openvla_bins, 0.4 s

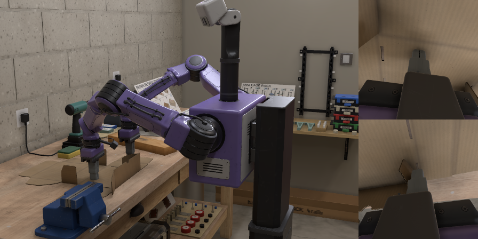R -201 153 1872, 1 98 22, 32 -21 92, 0. L -328 219 1757, 1 96 27, 33 -26 91, 0. Base. Camera 1487, 0 -98 -22

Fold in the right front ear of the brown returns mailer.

140 134 101 128 128 128 0 128 128 128 128 128 128 14 128 128 128
